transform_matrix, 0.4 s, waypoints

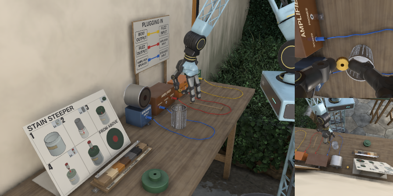R 558 -167 199, 23 -11 -97, -85 47 -25, 20, tips 0 -26 175, 30 100 175, 0 18 177, -30 99 175. Camera 452 1069 690, 21 -89 -40, -97 -22 -3
matrix: -0.479 -0.848 0.227 0.558 -0.878 0.466 -0.111 -0.167 -0.011 -0.252 -0.968 0.199; gripper: 0.020; thumb: 0.000 -0.026 0.175; index: 0.030 0.100 0.175; middle: 0.000 0.018 0.177; ring: -0.030 0.099 0.175

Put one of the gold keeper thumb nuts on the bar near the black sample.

matrix: -0.161 -0.915 0.371 0.619 -0.986 0.133 -0.099 -0.074 0.041 -0.382 -0.923 0.227; gripper: 0.006; thumb: 0.000 -0.017 0.173; index: 0.030 0.099 0.175; middle: 0.000 0.005 0.172; ring: -0.030 0.097 0.176
